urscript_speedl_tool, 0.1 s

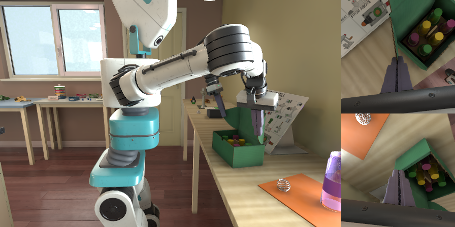R 340 249 745, 26 92 29, -76 1 65, 2. L 282 249 1034, 35 92 -17, -46 1 -89, 2. Base. Camera 420, 0 23 97, 100 0 0

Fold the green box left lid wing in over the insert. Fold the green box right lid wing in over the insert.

speedl(in_tool([-0.001, 0.061, 0.000, 0.30, -0.04, 0.68]), a=5) # right
rq_move(255) # right
speedl(in_tool([0.004, 0.060, 0.000, 0.30, 0.03, -0.67]), a=5) # left
rq_move(255) # left
set_base([0.000, 0.000, 0.00])
